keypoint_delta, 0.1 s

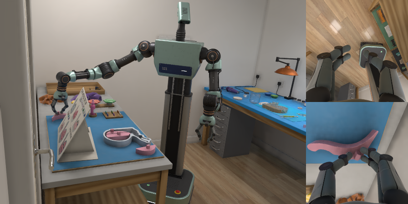R -587 629 1726, -14 99 -1, -84 -12 -53, 18, tips 0 -19 145, 12 16 147, -12 17 147. L 353 635 1459, 0 100 0, -96 0 29, 30, tips 0 24 146, 12 -23 147, -12 -23 147. Base. Camera 691, 2 29 96, 100 -8 0

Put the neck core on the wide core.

R500502501493499495507501504t500504500i500494500m500495500 L501500500503500499494500502t500501500i500500500m500500500 B500500500
